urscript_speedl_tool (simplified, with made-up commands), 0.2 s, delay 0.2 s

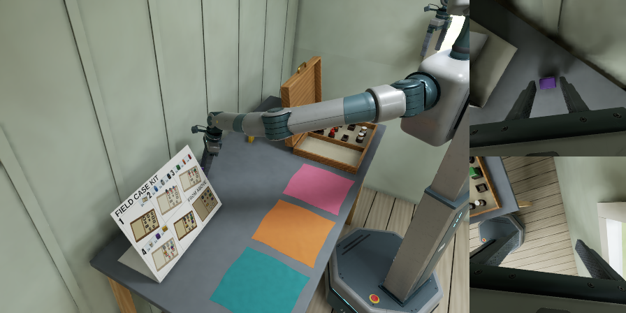R 1028 643 1761, 0 100 0, 81 0 59, 128. L -138 991 1209, -26 96 -5, -21 0 98, 54. Base. Camera 1045, 0 61 80, 100 0 0

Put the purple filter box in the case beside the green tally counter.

right: speedl(in_tool([0.000, 0.000, 0.000, 0.00, 0.00, 0.00]), a=5)
right: rq_move(0)
left: speedl(in_tool([-0.003, -0.001, 0.008, 0.00, 0.00, 0.00]), a=5)
left: rq_move(148)
set_base([0.000, 0.000, 0.00])
